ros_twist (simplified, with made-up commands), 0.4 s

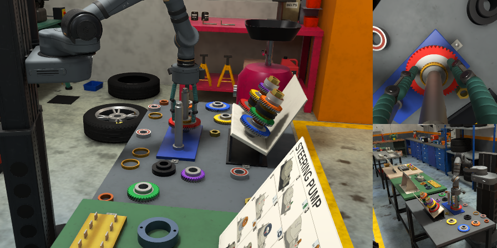R 493 -19 32, 0 0 -100, 34 94 0, 69. Base. Camera 216 -1430 583, 18 91 -38, 98 -19 2

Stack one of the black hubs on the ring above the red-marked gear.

twist: {linear: {x: 0.027, y: 0.137, z: 0.030}, angular: {x: 0.00, y: 0.00, z: 0.00}}
gripper: {position: 0.063}
cmd_vel: {linear: {x: 0.000, y: 0.000}, angular: {z: 0.000}}
